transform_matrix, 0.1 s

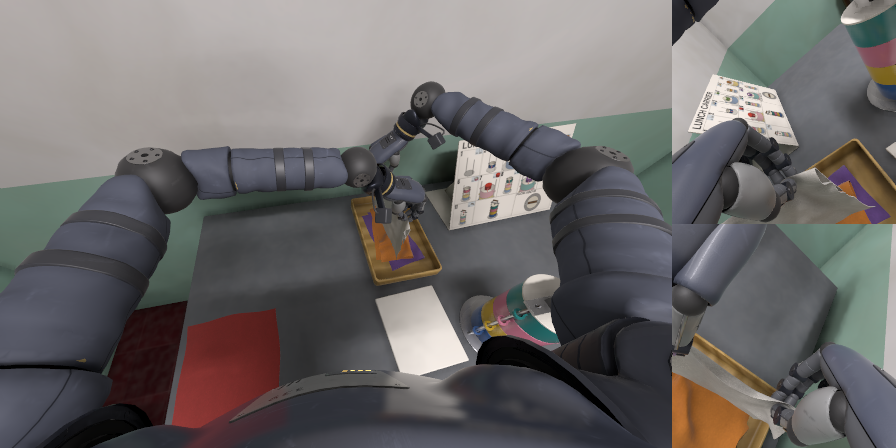R 591 -224 208, 5 -18 -98, -4 98 -19, 0, tips 15 42 122, 21 55 125, 5 56 124, -12 52 122, -28 54 109. L 434 -236 217, 4 -18 -98, -4 98 -18, 0, tips 15 -43 122, 21 -56 125, 4 -57 124, -13 -53 122, -28 -55 109. Base. Head -9 54. Camera 122 -11 665, 58 -9 -81, -15 -99 0
right matrix: -0.998 -0.039 0.053 0.591 -0.048 0.982 -0.184 -0.224 -0.045 -0.186 -0.981 0.208; gripper: 0.000; thumb: 0.015 0.042 0.122; index: 0.021 0.055 0.125; middle: 0.005 0.056 0.124; ring: -0.012 0.052 0.122; little: -0.028 0.054 0.109
left matrix: -0.999 -0.039 0.036 0.434 -0.045 0.983 -0.180 -0.236 -0.029 -0.182 -0.983 0.217; gripper: 0.000; thumb: 0.015 -0.043 0.122; index: 0.021 -0.056 0.125; middle: 0.004 -0.057 0.124; ring: -0.013 -0.053 0.122; little: -0.028 -0.055 0.109
base: 0.000 0.000 0.000
head: -0.150 0.950

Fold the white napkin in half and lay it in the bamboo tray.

right matrix: -0.998 -0.040 0.050 0.591 -0.049 0.978 -0.201 -0.244 -0.041 -0.203 -0.978 0.206; thumb: 0.016 0.054 0.117; index: 0.020 0.048 0.122; middle: 0.005 0.054 0.123
left matrix: -0.998 -0.047 0.044 0.436 -0.054 0.979 -0.198 -0.256 -0.033 -0.200 -0.979 0.216; thumb: 0.017 -0.054 0.118; index: 0.021 -0.048 0.122; middle: 0.004 -0.054 0.123
head: -0.150 0.947
